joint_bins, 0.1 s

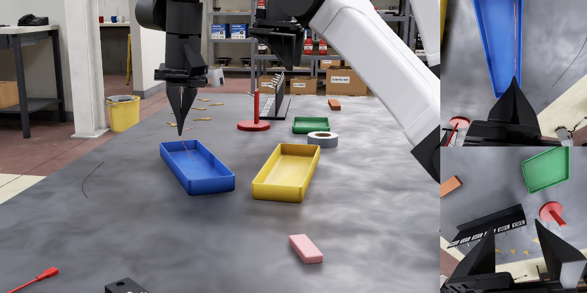R joints 1 20 80 76 90 0, 398 -296 125, 9 1 -100, -2 100 0, 75. L joints 26 49 46 81 92 -41, 484 132 69, 8 -1 -100, 91 40 7, 0. Camera 127 912 270, 34 -91 -26, -94 -34 -1

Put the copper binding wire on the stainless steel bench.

128 128 128 128 128 128 255 128 128 127 129 128 127 0
